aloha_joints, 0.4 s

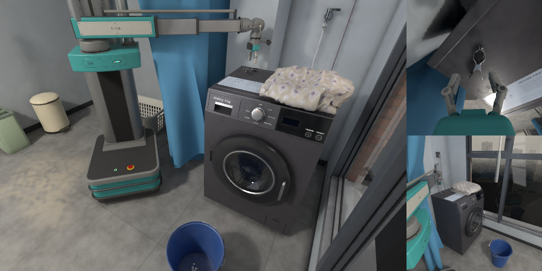R joints -83 193 208 0 -90 -12, 151 876 918, 0 0 -100, 99 10 0, 52. Torso joints 613. Camera 1363 263 1292, -79 20 -57, 24 97 1
[-1.456, 0.193, 0.208, -0.003, -1.567, -0.215, 0.74, 0.613]

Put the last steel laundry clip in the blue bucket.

[-1.449, 0.194, 0.208, -0.003, -1.567, -0.111, 0.74, 0.613]
